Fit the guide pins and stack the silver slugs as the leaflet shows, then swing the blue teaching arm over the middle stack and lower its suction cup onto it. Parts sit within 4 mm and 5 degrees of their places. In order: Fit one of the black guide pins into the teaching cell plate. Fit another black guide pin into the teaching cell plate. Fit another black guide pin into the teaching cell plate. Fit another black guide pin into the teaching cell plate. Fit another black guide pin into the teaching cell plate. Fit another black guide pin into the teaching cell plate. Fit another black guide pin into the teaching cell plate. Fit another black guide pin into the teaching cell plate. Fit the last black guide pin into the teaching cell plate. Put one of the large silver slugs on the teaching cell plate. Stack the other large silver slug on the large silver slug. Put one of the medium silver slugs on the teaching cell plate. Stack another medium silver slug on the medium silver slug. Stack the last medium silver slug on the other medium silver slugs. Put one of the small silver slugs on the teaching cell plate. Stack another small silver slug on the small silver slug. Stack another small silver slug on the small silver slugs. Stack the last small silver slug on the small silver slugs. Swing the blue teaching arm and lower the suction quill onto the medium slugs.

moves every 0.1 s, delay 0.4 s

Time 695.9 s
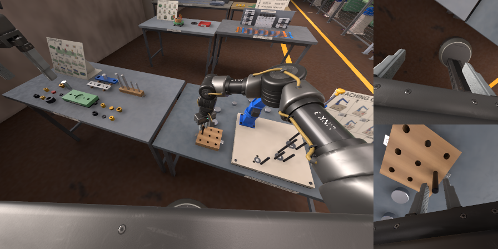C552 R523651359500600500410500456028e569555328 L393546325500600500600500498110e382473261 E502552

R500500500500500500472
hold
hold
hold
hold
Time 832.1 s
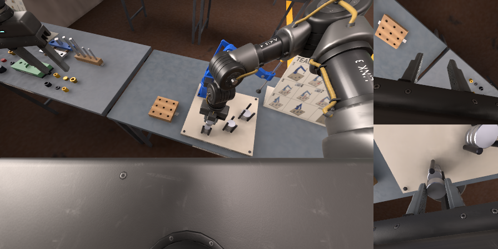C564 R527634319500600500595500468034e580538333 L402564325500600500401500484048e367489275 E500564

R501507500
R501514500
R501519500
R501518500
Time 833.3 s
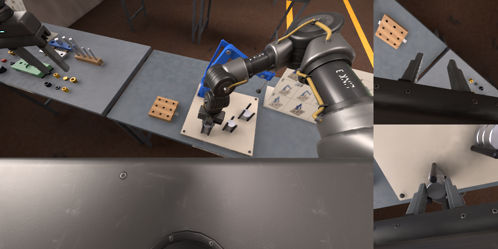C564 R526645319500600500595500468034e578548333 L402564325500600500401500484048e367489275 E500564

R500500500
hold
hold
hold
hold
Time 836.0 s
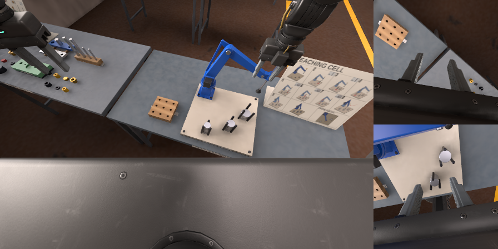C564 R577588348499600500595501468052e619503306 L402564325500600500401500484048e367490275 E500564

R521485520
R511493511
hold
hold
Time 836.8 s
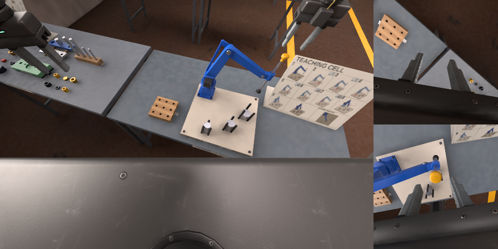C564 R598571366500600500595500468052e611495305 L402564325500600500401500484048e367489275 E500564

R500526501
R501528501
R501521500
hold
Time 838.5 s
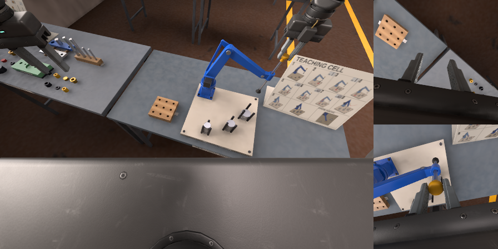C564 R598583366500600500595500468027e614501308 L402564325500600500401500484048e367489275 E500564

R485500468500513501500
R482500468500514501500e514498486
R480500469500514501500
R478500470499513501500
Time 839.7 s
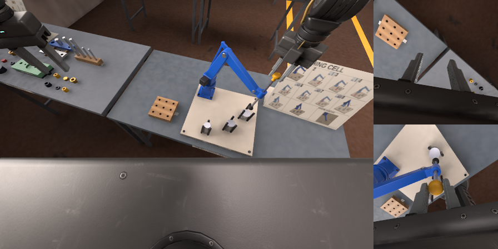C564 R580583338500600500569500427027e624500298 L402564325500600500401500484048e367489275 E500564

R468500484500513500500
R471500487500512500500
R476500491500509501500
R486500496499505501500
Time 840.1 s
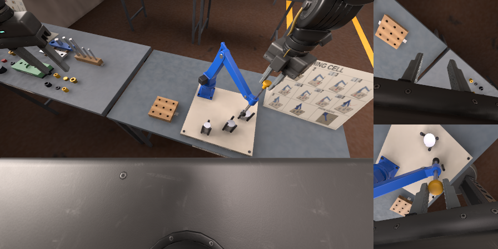C564 R568583329500600501553500415027e621497299 L402564325500600500401500484048e367489275 E500564

R494500499
hold
hold
hold
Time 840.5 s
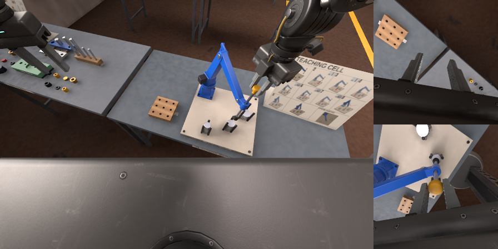C564 R559583324501600501538500408027e615495303 L402564325500600500401500484048e367489275 E500564

R499508501
R499517501e498507507
R499524502
R500526502
R500524502
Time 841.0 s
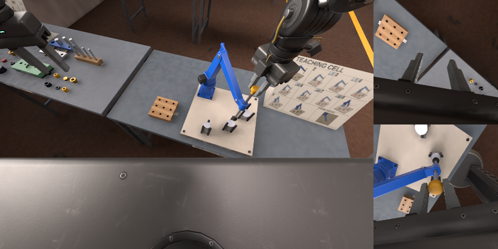C564 R558583323500600500538500407027e614495304 L402564325500600500401500484048e367489275 E500564

R500521502500499500500
R500517502
R500512502
R500507502
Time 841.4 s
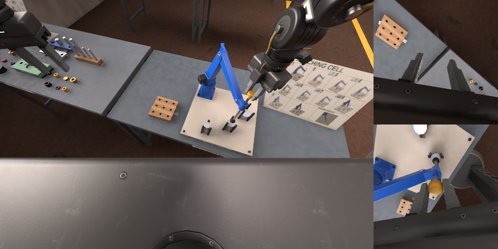C564 R558590324500600500537500407027e613499308 L402564325500600500401500484048e367490275 E500564

hold
hold
hold
R500505502500499500525
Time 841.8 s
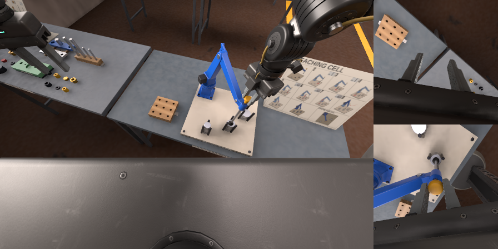C564 R558597323500600500538500407027e613503310 L402564325500600500401500484048e367490275 E500564

hold
hold
hold
hold
hold
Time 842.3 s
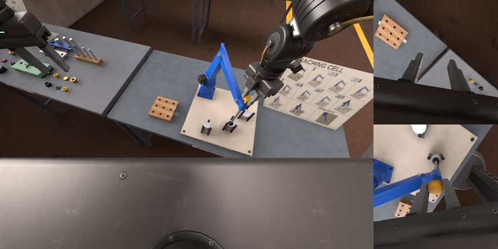C564 R558597324500600500538500407028e613503311 L402564325500600500401500484048e367490275 E500564

R500499499
R500499500
hold
hold
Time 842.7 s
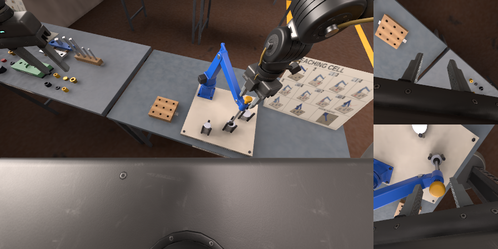C564 R558598324500600500538500408052e613504311 L402564325500600500401500484048e367489275 E500564

hold
R500489499
R501476499
R506463500
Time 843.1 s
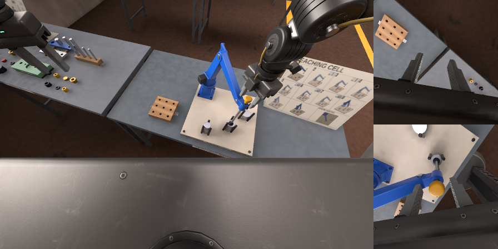C564 R558598324500600500538500408052e613504311 L402564325500600500401500484048e367489275 E500564

R514457500e513475472
R527459500e522480466
R540467499e527485461
R548478499e529491461
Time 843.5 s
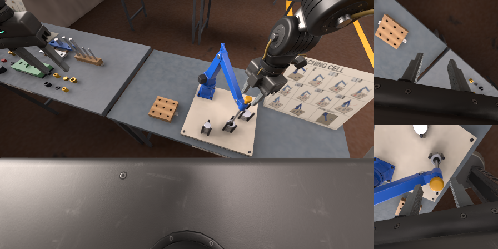C564 R558591324500600500539500408052e613501308 L402564325500600500401500484048e367489275 E500564

R548485500e528498465
R540491500e522503475
R528495500e515505484
R514498500e507503493
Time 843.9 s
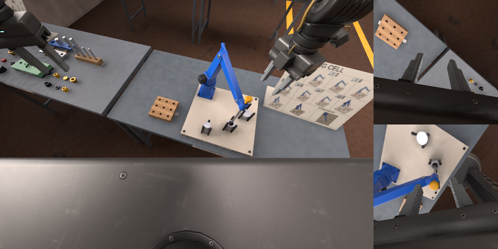C564 R570576324500600501538501408052e622493295 L402564325500600500401500484048e367489275 E500564

Re502501498
hold
R500500500500500500500
hold
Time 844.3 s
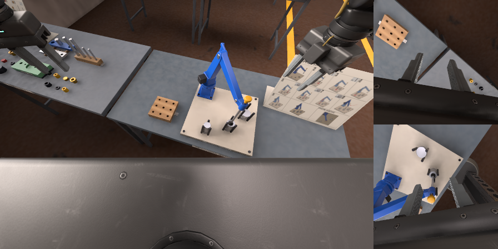C564 R585573324499600500539501408052e631493284 L402564325500600500401500484048e367489275 E500564

hold
hold
hold
hold
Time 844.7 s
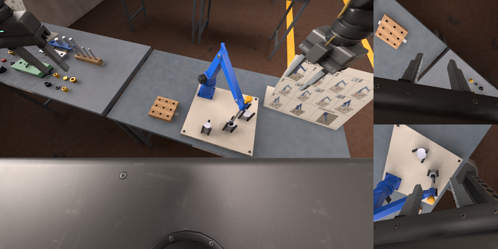C564 R585572324500600500539500408052e632494284 L402564325500600500401500484048e367489275 E500564

hold
hold
hold
hold
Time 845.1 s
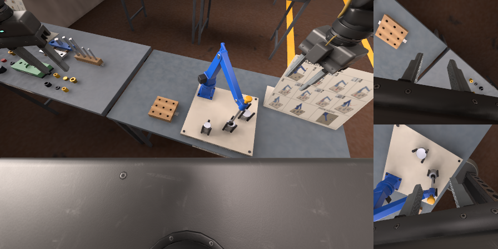C564 R585572324500600500539500408052e632494284 L402564325500600500401500484048e367489275 E500564

hold
hold
hold
hold
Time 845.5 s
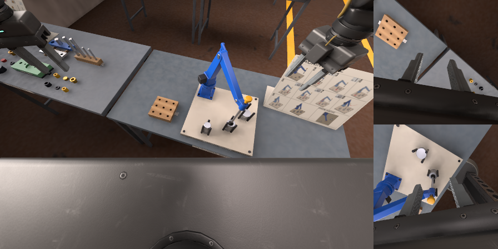C564 R585572324500600500539500408052e632494284 L402564325500600500401500484048e367489275 E500564

done
